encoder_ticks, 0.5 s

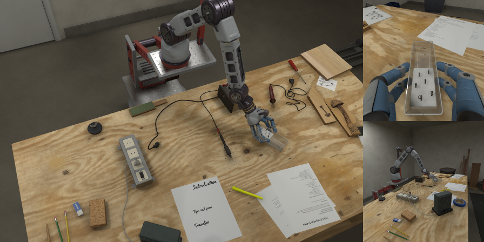R joints -11 38 114 -32 -25 109, 938 193 60, 69 37 -62, 47 -88 -1, 49, tips 18 -33 147, 18 32 147, -18 32 146, -18 -32 147. Torso joints 436. Camera 1566 -579 1380, -52 26 -81, 40 92 4
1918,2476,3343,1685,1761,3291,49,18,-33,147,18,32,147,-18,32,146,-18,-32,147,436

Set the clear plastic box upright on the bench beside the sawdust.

1918,2447,3343,1647,1786,3332,35,18,-26,145,18,22,145,-18,22,144,-18,-23,145,436
